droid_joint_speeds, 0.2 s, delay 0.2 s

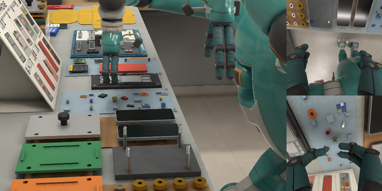R joints 120 49 -69 96 97 -97 -5, 508 -49 55, 0 -1 -100, 18 98 -1, 28, tips 0 -27 129, 12 18 131, -12 18 131. L joints 132 93 -50 135 -44 107 -7, 292 229 200, 0 0 -100, 0 -100 0, 126, tips 0 75 145, 12 -74 147, -12 -74 147. Torso joints 339. Base. Camera 561 1205 526, -10 -92 -38, -99 11 1

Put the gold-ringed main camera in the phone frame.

[-0.03, 0.00, -0.11, 0.01, -0.02, 0.11, -0.01, 0.87, 0.000, 0.010, 0.000, 0.000, 0.000, 0.000, 0.000, 0.000, 0.000, 0.09, 0.03, -0.15, 0.03, -0.02, -0.06, -0.04, 0.00, 0.000, 0.000, 0.000, 0.000, 0.000, 0.000, 0.000, 0.000, 0.000, 0.010, 0.000, 0.000, 0.00]
